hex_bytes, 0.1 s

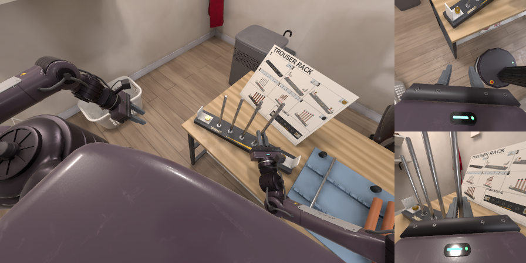R 279 575 322, 2 -2 100, 100 0 -2, 11. L -226 507 361, 49 87 12, 24 0 -97, 41. Base. Head 31 60. Camera 698, 0 87 50, 100 0 0

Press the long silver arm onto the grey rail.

82380380B800800800FFF8027FB804800800800A0D800800800800800
